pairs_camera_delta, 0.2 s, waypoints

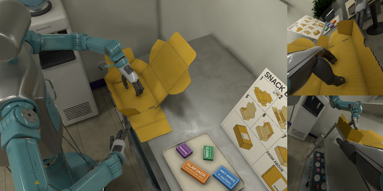R -95 251 1142, 11 48 87, 12 -88 47, 30, tips 55 104 74, 27 143 97, 4 154 102. L -53 -25 1290, 9 68 73, -75 -43 49, 58, tips 14 -8 124, 21 -82 125, 4 -80 125. Base. Camera 1788, -8 -68 -73

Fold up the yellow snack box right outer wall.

R: position x=+23 y=-5 z=+18 rotation rx=+0.2 ry=+0.3 rz=+0.1 grip=+1 thumb thumb_x=+0 thumb_y=+0 thumb_z=+0 index index_x=+0 index_y=+0 index_z=-1 middle middle_x=+0 middle_y=+0 middle_z=+0 | L: position x=+0 y=+9 z=+13 rotation rx=+0.1 ry=-0.4 rz=+0.3 grip=-15 thumb thumb_x=+2 thumb_y=-9 thumb_z=+0 index index_x=+0 index_y=+4 index_z=+0 middle middle_x=+0 middle_y=+0 middle_z=+0 | base forward=+0 left=+0 turn_left=+0.0
